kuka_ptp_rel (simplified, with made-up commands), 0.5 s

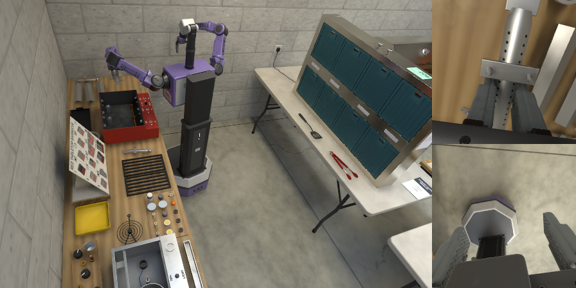R joints 151 28 31 95 -12 -89 57, 509 -212 325, 0 0 -100, 0 -100 0, 94. L joints 130 47 31 85 -37 -79 32, 558 369 176, 1 0 -100, 17 99 0, 23. Torso joints 695. Base. Camera -1409 929 1444, 53 -48 -70, -56 -82 14

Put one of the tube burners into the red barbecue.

R: PTP_REL {A1 0.01, A2 0.06, A3 -0.03, A4 0.06, A5 -0.06, A6 0.06, A7 -0.03}
L: PTP_REL {A1 15.70, A2 21.00, A3 -2.44, A4 18.35, A5 -7.95, A6 -15.20, A7 -23.08}
L: GRIP(10.2)
